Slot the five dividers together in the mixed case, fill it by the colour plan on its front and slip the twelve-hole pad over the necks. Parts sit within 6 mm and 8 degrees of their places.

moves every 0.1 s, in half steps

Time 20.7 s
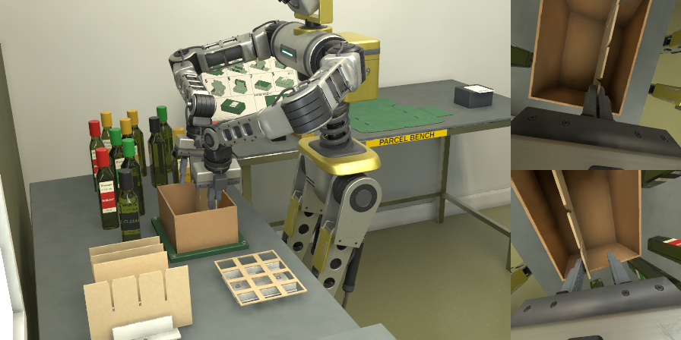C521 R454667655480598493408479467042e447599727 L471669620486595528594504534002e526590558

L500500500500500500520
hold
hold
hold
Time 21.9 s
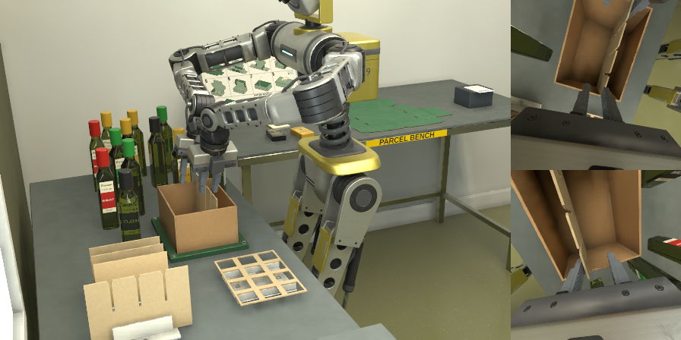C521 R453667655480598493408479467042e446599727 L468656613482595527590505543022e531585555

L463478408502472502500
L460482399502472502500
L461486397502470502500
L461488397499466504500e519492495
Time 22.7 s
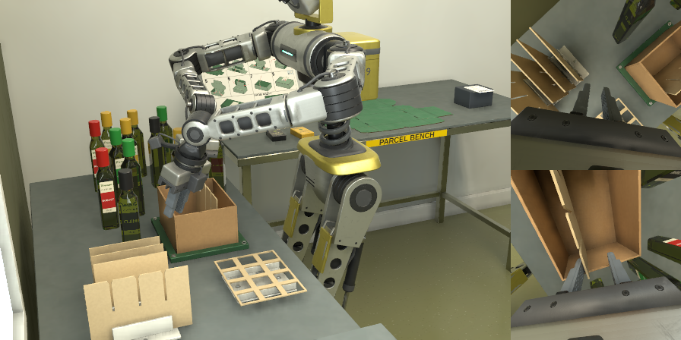C521 R453667655480598493408479467042e446599727 L453651571467593516556506583022e541583553

L476504389501444504500
L480504390501442506500
L482504388501442506500
L483506386501444504500
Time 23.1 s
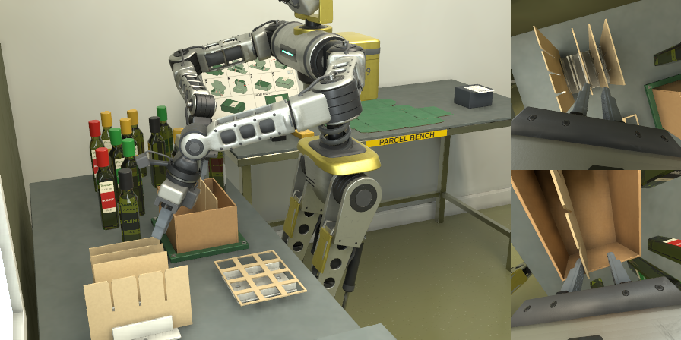C521 R454667655480598493408479467042e446599727 L448652544459591500511505599022e540584553

L484510392503444505500
L488518401503444505500e473502508
L490522420501450504500
L493524450499464504500
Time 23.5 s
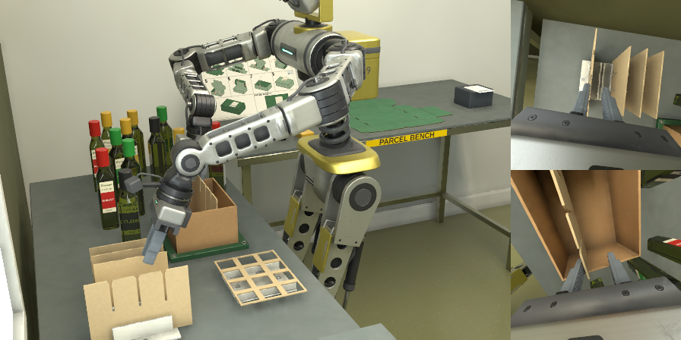C521 R454667655480598493408479467042e447599727 L445655524459590486473503596022e534585555

R500502500 L497520477500478502500
L499510492
hold
hold
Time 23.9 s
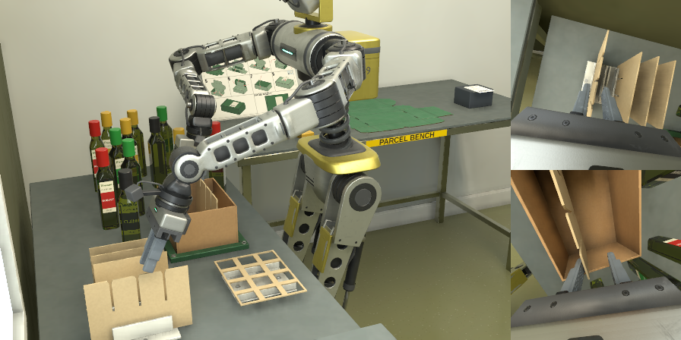C521 R454667655480598493408479467042e447599727 L445657523459590483466502594022e532587555

hold
L500510502
L500522500
L500538500
L500546500498498500500
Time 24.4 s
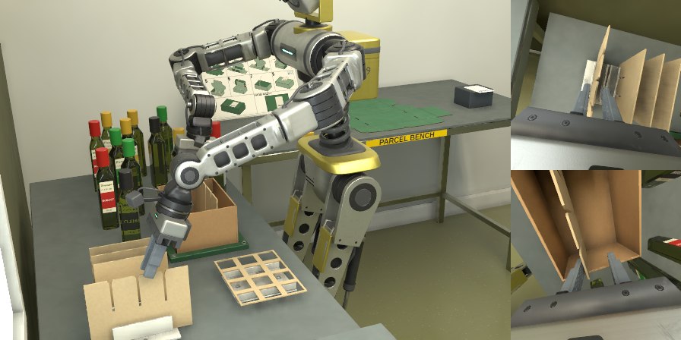C521 R454667655480598493408479467042e447599727 L445662523459590483467502594022e531589556

L500542502
L500528500500500500500
L500512500
hold
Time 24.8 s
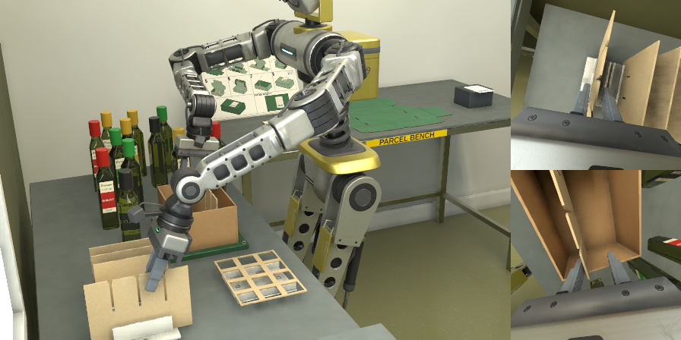C521 R454667655480598493408479467042e447599727 L445669523460590483466503594022e529592557

L500500500
hold
L500500500500500500478
hold
hold
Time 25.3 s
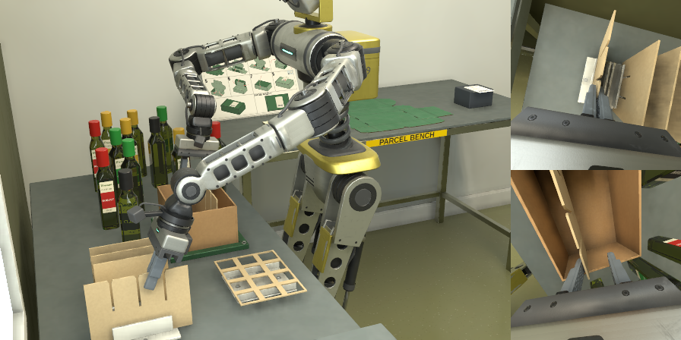C521 R454667655480598493408479467042e447599727 L445669523460590483466503594002e529592557

hold
L500498500
L500486500
L500470500
L500444502
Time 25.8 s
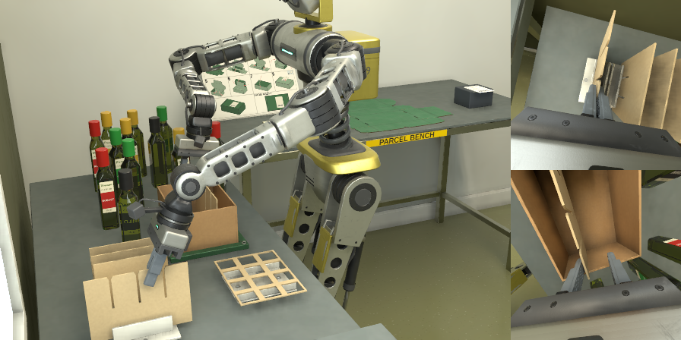C521 R453667655480598493408479467042e447599727 L445665523460590483466503594002e530590556

L499420504500504500500
L501402508500508500500
L500394516500512500500
L497394532502520500500
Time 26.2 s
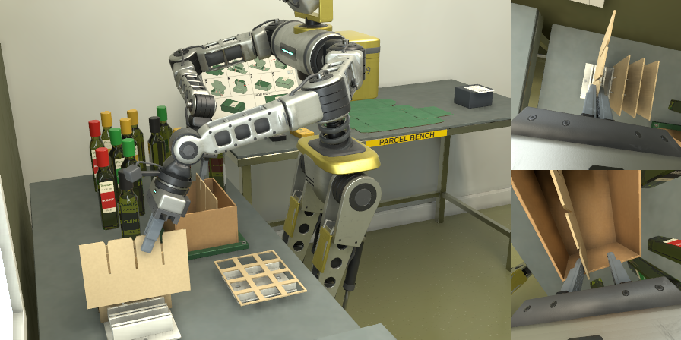C521 R454667655480598493408479467042e447599727 L445646525459590485471503596002e536583554

L497402550502528498500
L497418572500536498500
L499434591500542500500e516474498
L505454604502548500500
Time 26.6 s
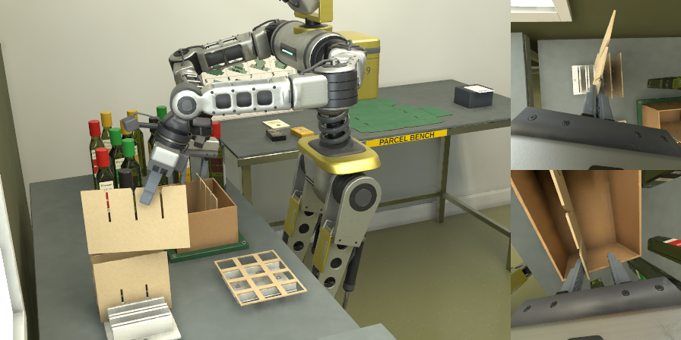C521 R454667655480598493408479467042e447599727 L444627539456590496496503600002e540577553

L514470611502552498500
L519484616502556498500
L523494617504556499500
L523502615504554499500
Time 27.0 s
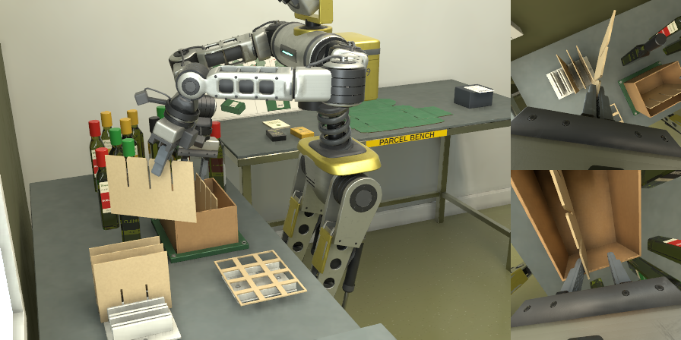C521 R453667655480598493408479467042e446599727 L448623564459590514536502593002e543576553

L523506615502550500500
L521510616502546500500
L519512616502540498500e481494503
L514512613502534498500
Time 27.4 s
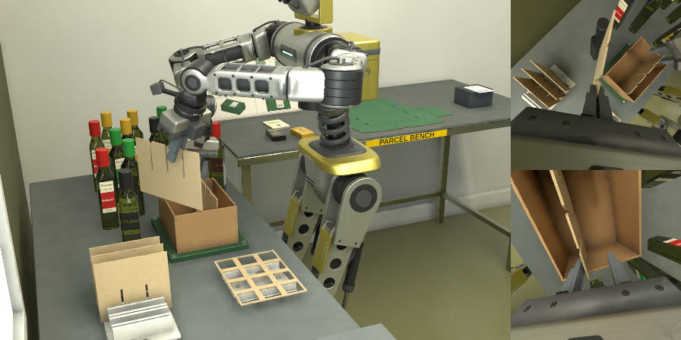C521 R454667655480598493408479467042e447599727 L453625589467590528565501576002e541576553

L508510612502526500500
L503514614502520500500
L502514611500516500500
L499516605500514500500
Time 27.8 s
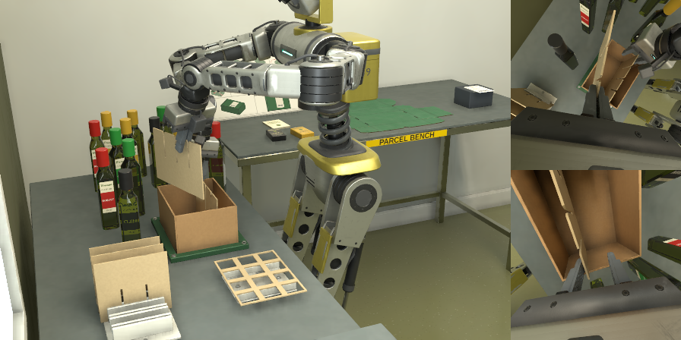C521 R454667655480598493408479467042e447599727 L454627613472590533577500564002e530576556

L499520591502514500500e444496522
L499520564502510500500
L501518536500506500500
L502512514500504500500
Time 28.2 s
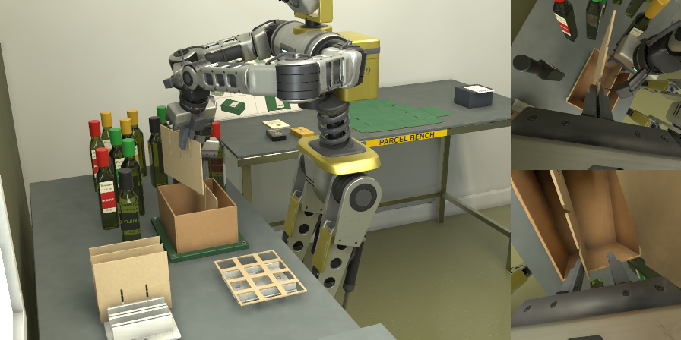C521 R453667655480598493408479467042e447599727 L454631627475590536582500558002e521576560

hold
L500500500
hold
L500502500
L500512500
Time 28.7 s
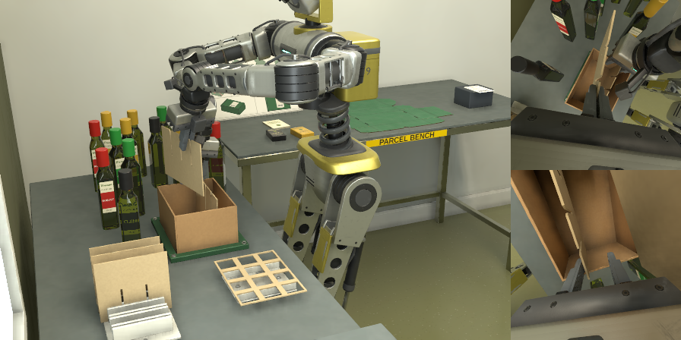C521 R454667655480598493408479467042e447599727 L454632628475590536582500557002e521576560

L500526500
L500542500
L500554500
L498564500500506500500
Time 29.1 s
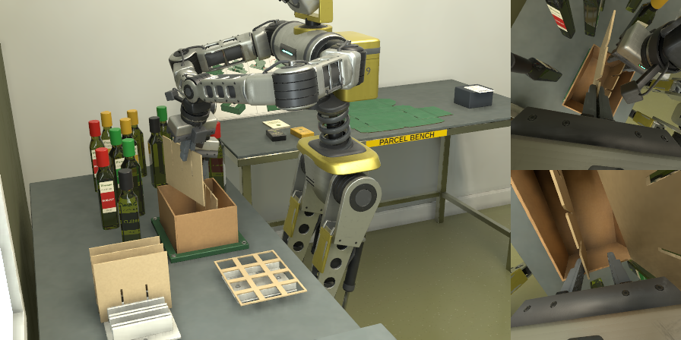C521 R454667655480598493408479467042e447599727 L454641628475590536582500557002e520580560

L494568497500514500500
L493568495500518500500
L494568497500520502500
L496564497500522502500e486528510
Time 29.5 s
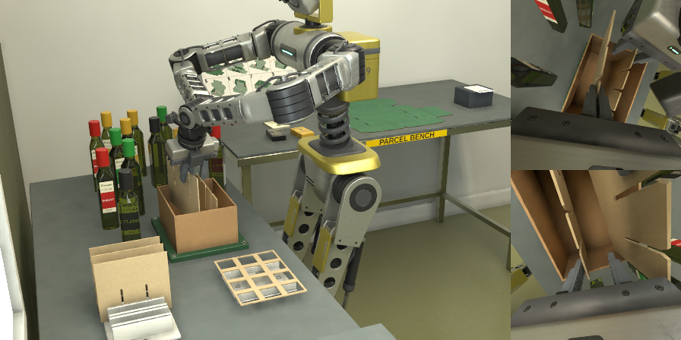C521 R453667655480598493408479467042e447599727 L453655628480590539589500546002e517587561

L498558498500520502500e486524510
L502548500497516504500e491518507
L504540501497512504500
L506526503499506504500
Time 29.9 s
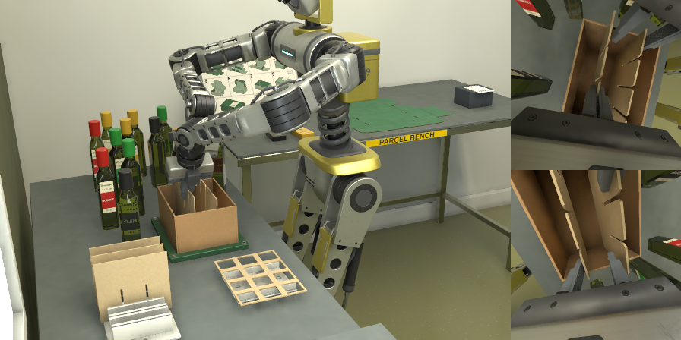C521 R453667655480598493408479467042e446599727 L453666628483590540594502534002e515592563

L506518503499502504500
L506512501
L504508501
L502504500
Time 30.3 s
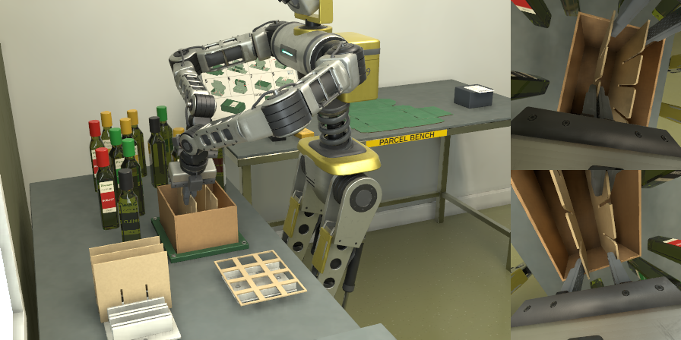C521 R454667655480598493408479467042e447599727 L454669628482590540594504534002e516593563

L500504500500500500500
hold
hold
L500500500
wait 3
L500500500500500500520
hold
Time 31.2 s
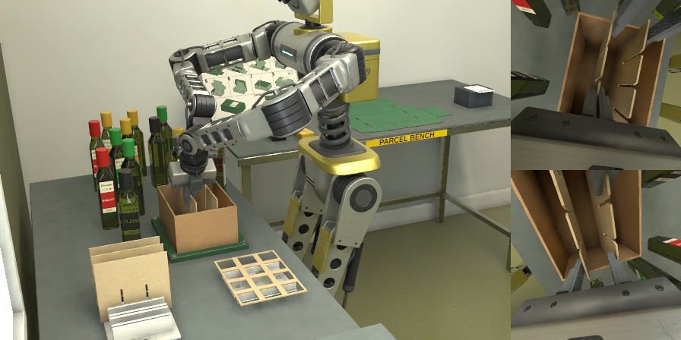C521 R454667655480598493408479467042e447599727 L454669628481590540594504534002e516593563

hold
hold
L500496500
L500486500
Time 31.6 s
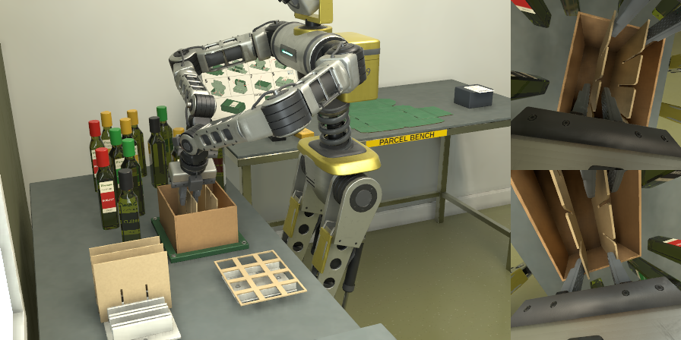C521 R454667655480598493408479467042e447599727 L454669628482590540594504534022e516593563

L500470500
L500452500
L497444491500496500500
L492452473498484498500
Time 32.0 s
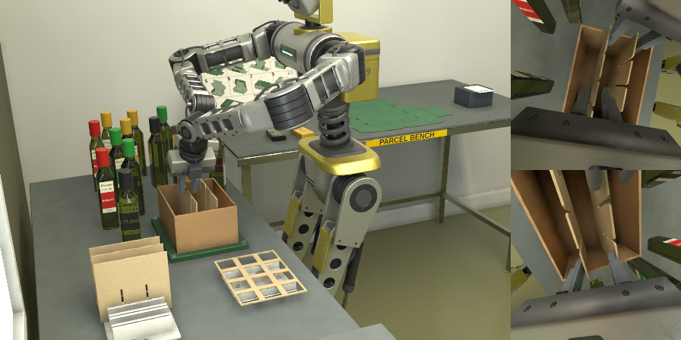C521 R454667655480598493408479467042e447599727 L454660628481590540594505535022e518589561

L484464445497472495500
L476472418497466493500
L470478401499462492500
L469482392499460492500
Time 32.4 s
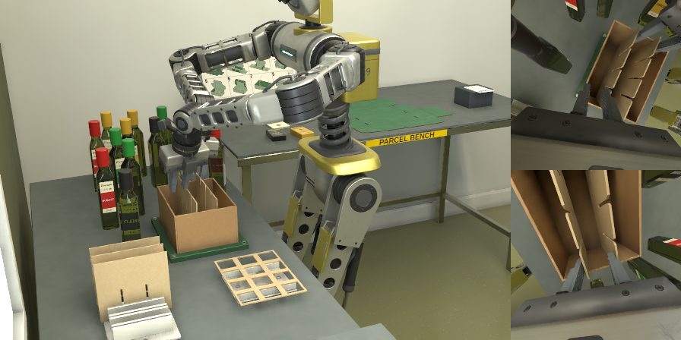C521 R454667655480598493408479467042e447599727 L449653611476591533583501556022e523585558

L470486390497458491500e515484492
L470490390495454491500
L470492390495450491500
L472496387495444491500
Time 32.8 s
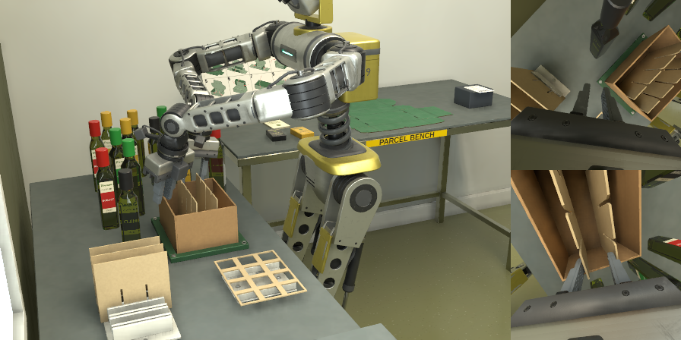C521 R454667655480598493408479467042e447599727 L443651588473594522559498581022e526583557

L475500385496442489500
L476504387494440489500
L476508387494440489500
L478510388494440489500
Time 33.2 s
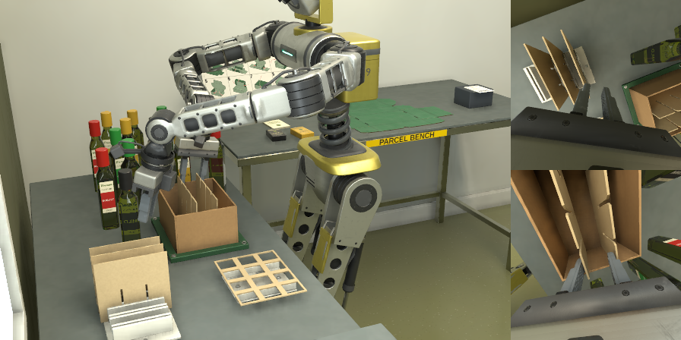C521 R454667655480598493408479467042e447599727 L438651563474596507518498598022e522583559

L480516392496440489500
L482522400496442489500
L486524419496448489500
L491524450495464493500
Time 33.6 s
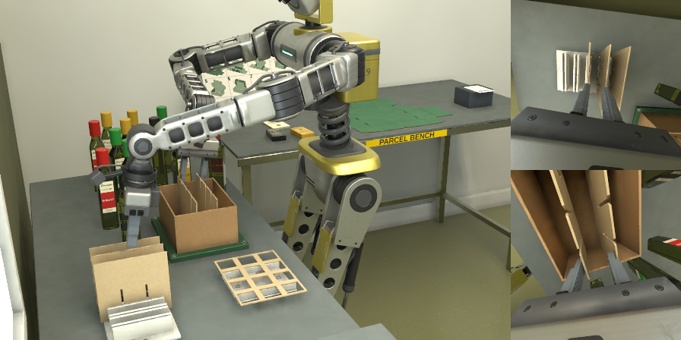C521 R453667655480598493408479467042e446599727 L434655542482598495476500597022e511586565

L497520477497478495500
L499512492
hold
hold
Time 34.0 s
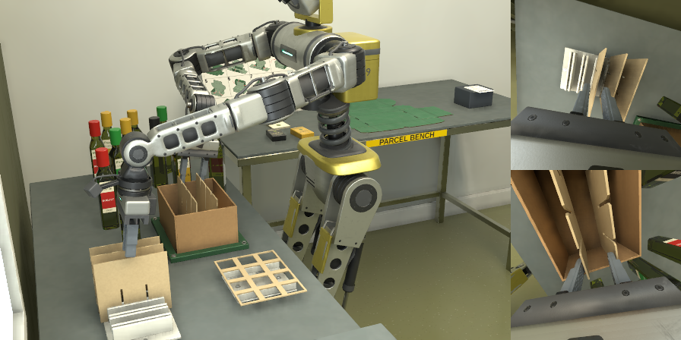C521 R454667655480598493408479467042e447599727 L434658539485599492466502594022e508588568

hold
L500510500
L500522500
L498538502
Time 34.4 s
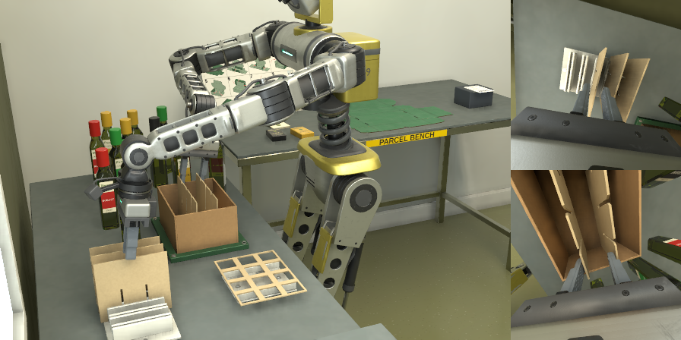C521 R454667655480598493408479467042e447599727 L434660539485599492467502594022e508589568

L498546500498500502500
L500542500
L502528500
L500514502
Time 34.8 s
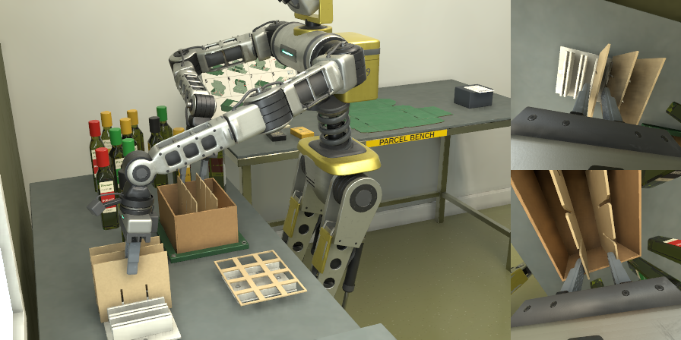C521 R454667655480598493408479467042e447599727 L433668539484598491466503594022e506594570

hold
hold
hold
L500498500500500500478
hold
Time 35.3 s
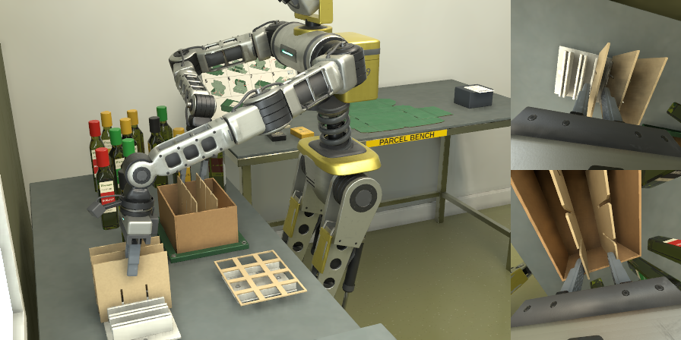C521 R454667655480598493408479467042e447599727 L433669539484598491467503594021e506594570

L500500498
hold
L500494500
L500482502
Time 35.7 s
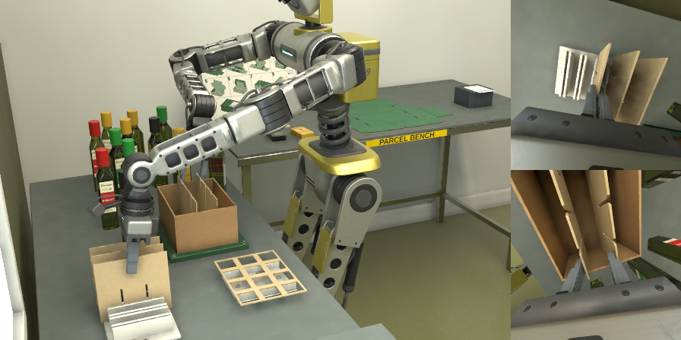C521 R453667655480598493408479467042e447599727 L433668539484598491466503594002e506594570

L500458500
L502434500
L509414505e528442474
L523402511
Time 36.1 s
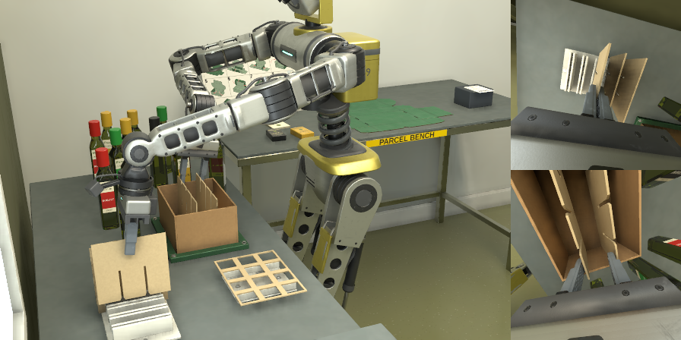C521 R453667655480598493408479467042e446600727 L434655539484598491467503594002e510586566

L536400519502500500500
L545404527
L546416543
L544426561
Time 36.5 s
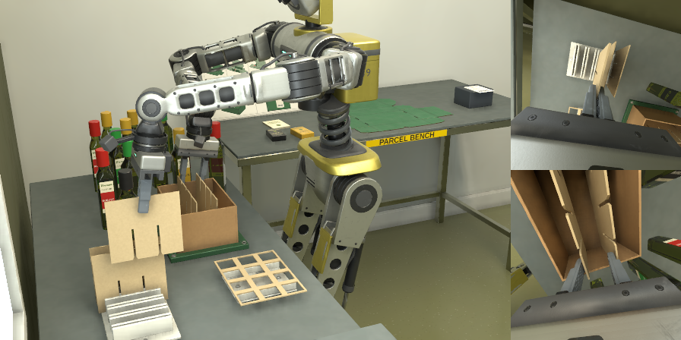C521 R454667655480598493408479467042e446600727 L443635545483598491466503594002e523574559

L537442578500500502500
L528460595502500502500
L521476604502500502500
L518488608502500502500e504486501
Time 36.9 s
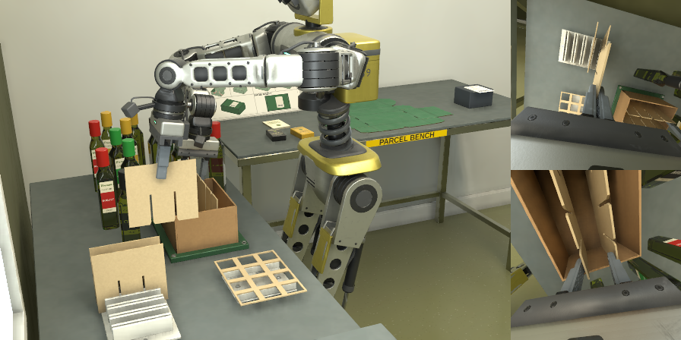C521 R454667655480598493408479467042e446600727 L450625565481598491466502594002e531569557

L520498610e497482504
L522504610502500502500
L522506608
L523508606
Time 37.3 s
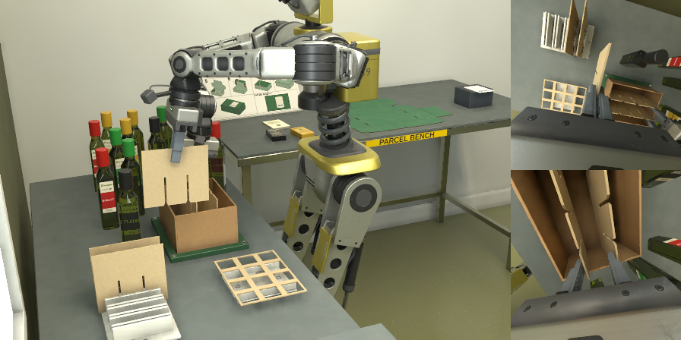C521 R454667655480598493408479467042e447599727 L454626588480598491466501594002e529566558

L525512607502500502500
L527514607
L525516601
L523520592500500500500e449486531
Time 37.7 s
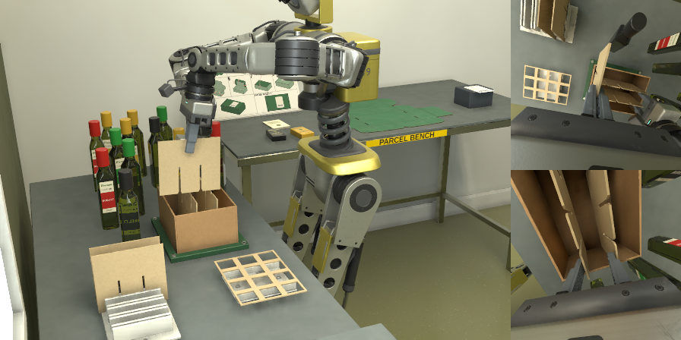C521 R454667655480598493408479467042e447599727 L460628611478597492466501594002e520565562

L517520573500500502500
L511518548
L506514525502500500500
hold
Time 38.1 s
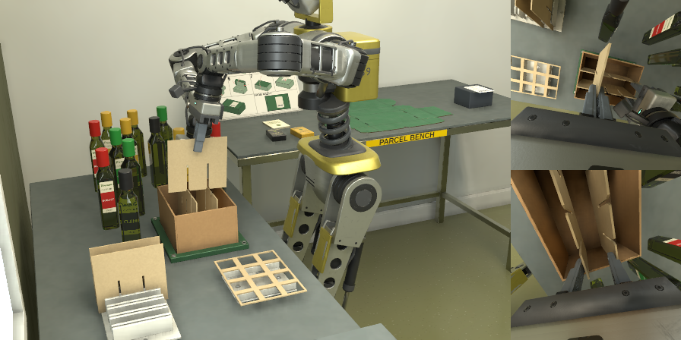C521 R454667655480598493408479467042e447599727 L463632622477597492466500594002e513564567

hold
L500500500
hold
L500508500
L500518498
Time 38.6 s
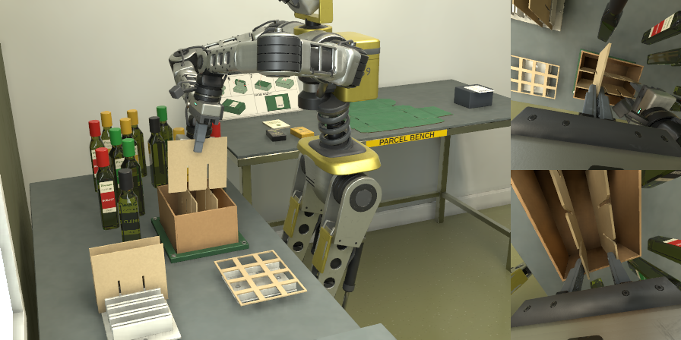C521 R454667655480598493408479467042e447599727 L462633622477597492466500594002e512564567

L500530498
L500540500
L502536502
L508526503
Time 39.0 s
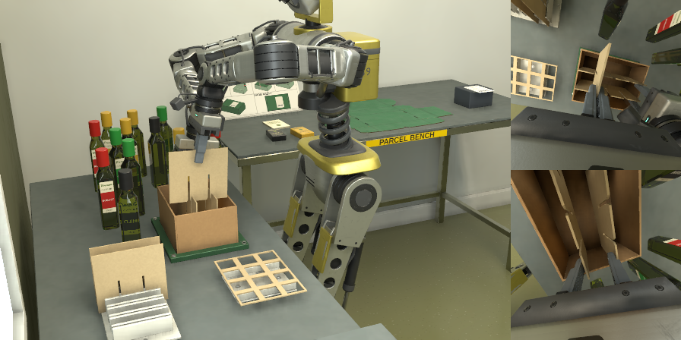C521 R454667655480598493408479467042e447599727 L463640622478597492466500594002e511568567

L508516503
L504518501501500496500
L498524500503500494500
L492536497503500492500
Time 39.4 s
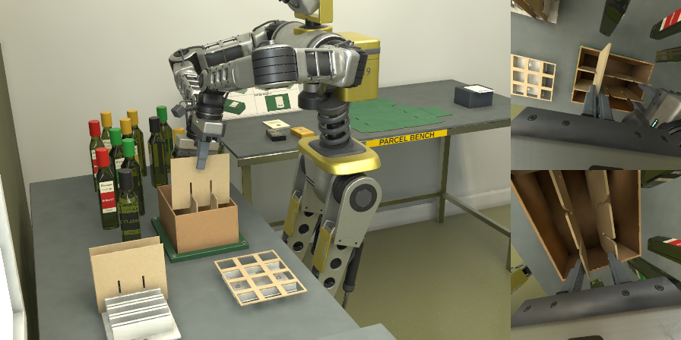C521 R453667655480598493408479467042e447599727 L463645623479598493466500594002e510570567

L492542497
L494542497501500496500e489514506
L496540499
L498536500
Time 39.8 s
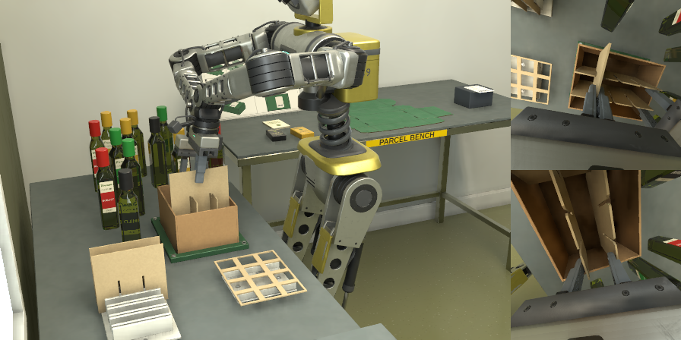C521 R454667655480598493408479467042e446600727 L462654622483598493466500594002e508574568

L498542500
L500554500
L500556500
L500546500
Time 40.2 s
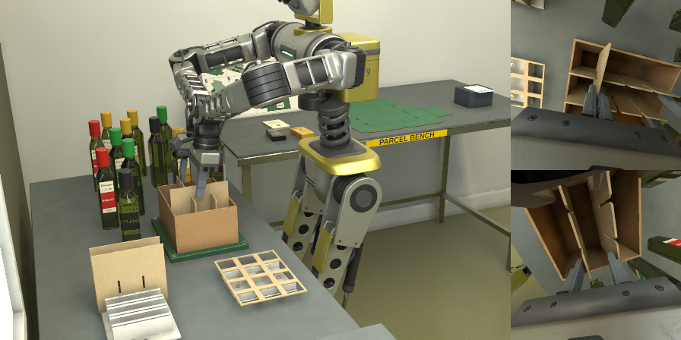C521 R453667655480598493408479467042e446599727 L462664622483598493466500594002e506581570

L500534500
L500522500
L500512500
L500504500
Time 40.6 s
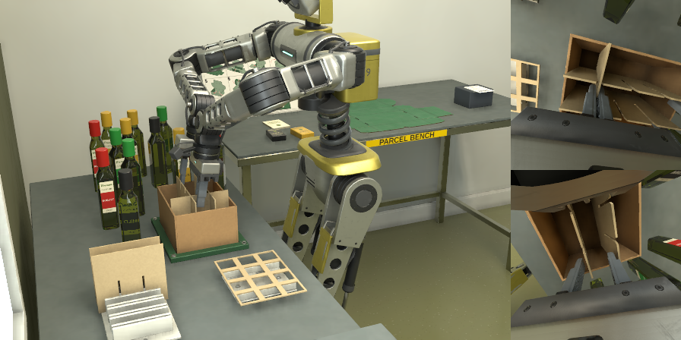C521 R454667655480598493408479467042e446599727 L462669622483598493466500594002e505584570

hold
hold
L500500500
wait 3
L500500500500500500520
hold
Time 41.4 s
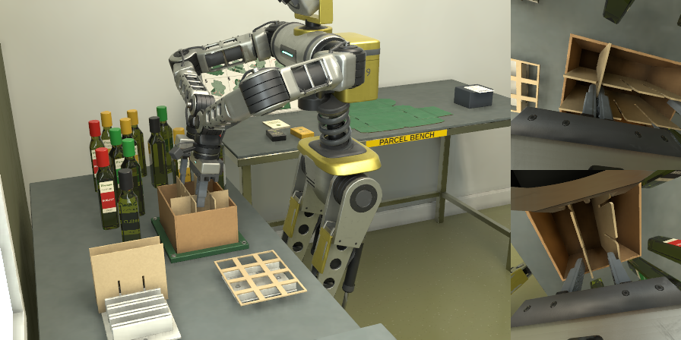C521 R454667655480598493408479467042e446600727 L462669622483598493466500594002e505584570

hold
hold
R500496500 L500496500
R502486500 L500488500
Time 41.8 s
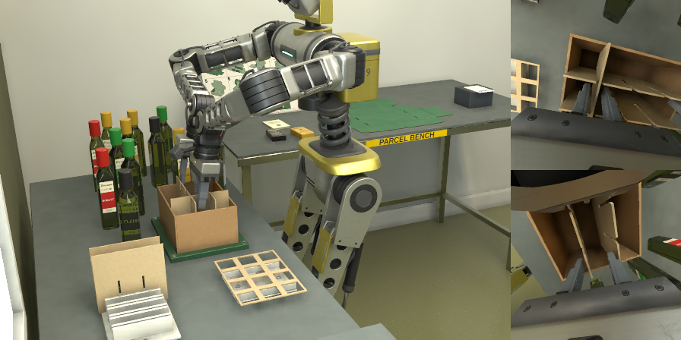C521 R454667655480598493408479467042e446599727 L462669622483598493466500594022e505584570

R506472503 L500472500
R510456503 L500454500
R507446507 L499446494
R498446516 L493452481
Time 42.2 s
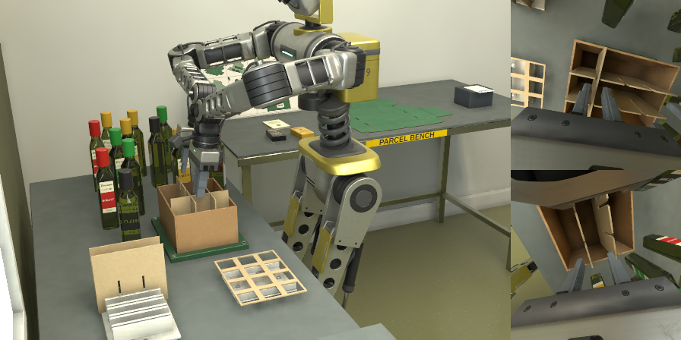C521 R455658656480598493408479467042e446595728 L462660622483598493466500594022e507579569

R484448526500500502500 L483462463
R466444541 L469470439
R452438553499500504500 L459474419
R445438559 L457480411e531490480
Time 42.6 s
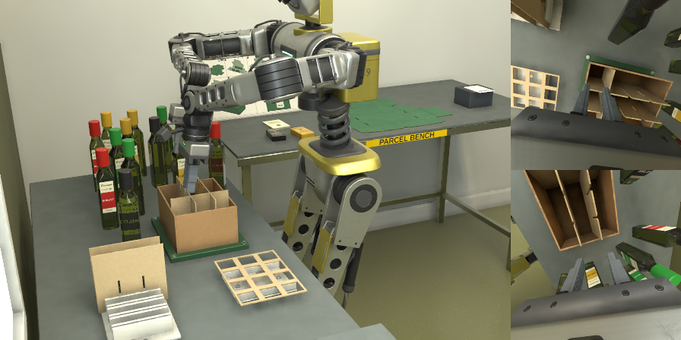C521 R448646664479597492408477467042e445588739 L456653609483598494466500594022e513576564

R443442560499500504500 L455482406e522492487
R442446564497500504500 L455488406498500498500e518494490
R442450566497500504500 L455494406
R441460572499500506500e525478575 L457500407
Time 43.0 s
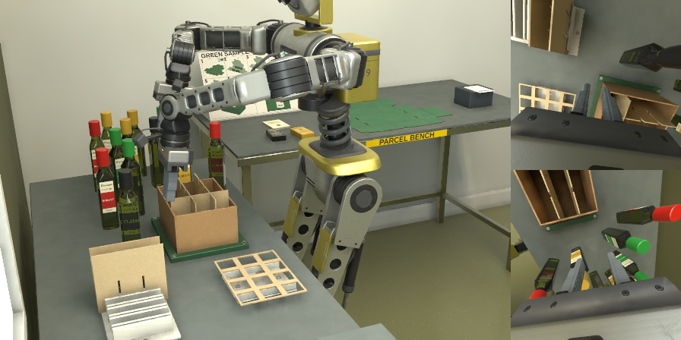C521 R436634678476597491409474467042e448583755 L446651589484599493466501594022e517575562

R442472578499500508500e531484575 L460504405
R447486583499500508500e537498578 L462506403
R453498586497500506500e542506573 L464508404
R460508579497500506500e543508567 L464510404
